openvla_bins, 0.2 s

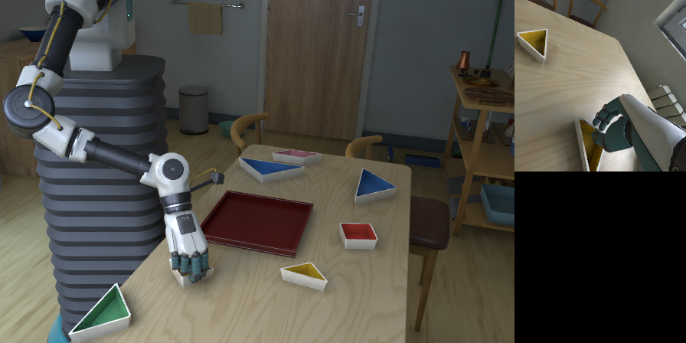R -137 215 1050, -9 87 49, 47 47 -75, 7, tips 15 36 125, 24 58 125, 6 57 126, -10 40 66, -21 39 59. Base. Camera 1413, 3 -91 -41

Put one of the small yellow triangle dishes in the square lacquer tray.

128 131 130 128 128 128 0 128 131 128 128 124 128 128 124 128 128 128 128 128 128 128 128 128 128
